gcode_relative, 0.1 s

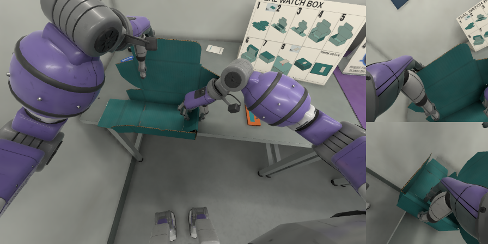R 392 -81 911, -1 -5 -100, 22 97 -5, 36, tips 21 28 125, 21 73 127, 4 84 126, -12 69 122. L 476 52 1118, 24 -6 -97, -94 22 -25, 96, tips 11 12 123, 21 -106 124, 4 -108 125, -13 -107 121. Base. Head -6 60. Camera 103 -6 1388, 50 -5 -87, -10 -99 0

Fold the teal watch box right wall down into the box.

T1 G91 G1 X0.0 Y0.0 Z0.0 A0.0 B0.0 C0.0 S21.0
